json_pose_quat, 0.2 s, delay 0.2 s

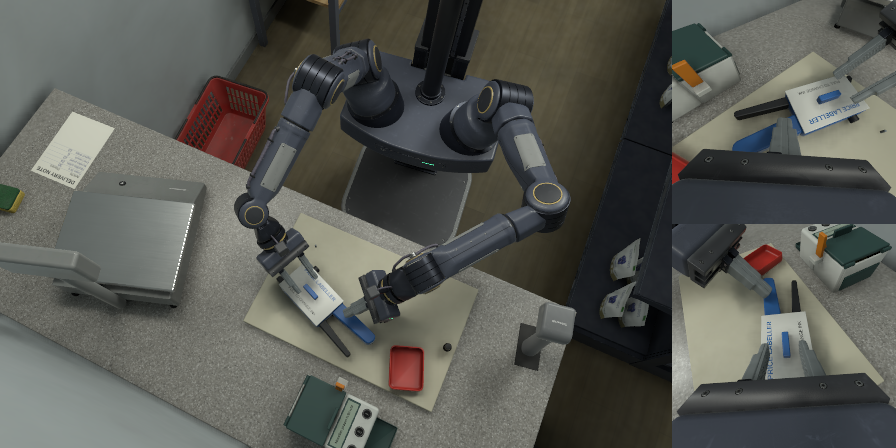R 660 -128 87, 34 63 -70, 88 -48 0, 42. L 693 -2 78, 44 -58 -68, -80 -61 0, 0. Base. Camera 927 88 1306, -33 -15 -93, -34 94 -3
{"right": {"position": [0.660, -0.128, 0.087], "rotation": [0.199, -0.791, -0.470, -0.336], "gripper": 0.042}, "left": {"position": [0.693, -0.002, 0.078], "rotation": [0.176, 0.822, -0.408, 0.358], "gripper": 0.000}, "base": [0.000, 0.000, 0.000]}

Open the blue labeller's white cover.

{"right": {"position": [0.668, -0.116, 0.068]}, "left": {"position": [0.699, -0.015, 0.052]}, "base": [0.000, 0.000, -0.001]}
